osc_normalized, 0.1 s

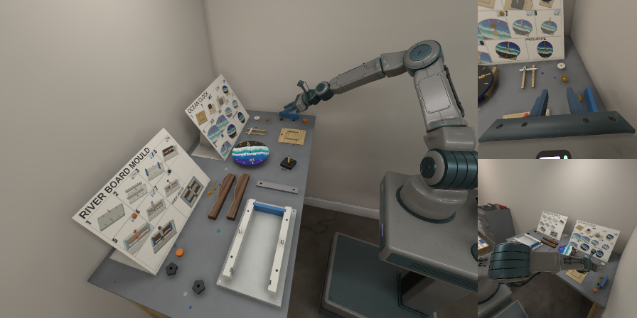R 658 -368 110, 82 -3 -58, 2 -100 9, 36. Base. Camera 384 656 704, 38 -65 -66, -90 -43 -9

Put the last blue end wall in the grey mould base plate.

[-0.071, -0.148, -0.020, -0.007, -0.002, -0.004, 0.34, 0.000, 0.000, 0.000]
